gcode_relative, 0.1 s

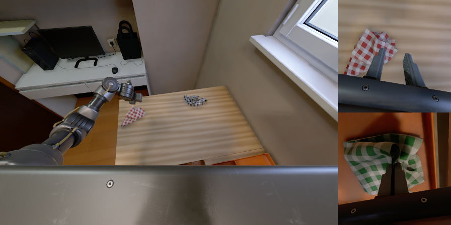R 49 -599 57, 8 -3 -100, -99 -14 -8, 3. L 624 231 194, 40 -2 -91, -6 -100 -1, 33. Base. Head 0 58. Camera 119 0 844, 53 0 -85, 0 -100 0

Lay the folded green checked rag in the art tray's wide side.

T1 G91 G1 X-5.2 Y-0.3 Z-4.1 A0.5 B-0.5 C0.0 S4.3
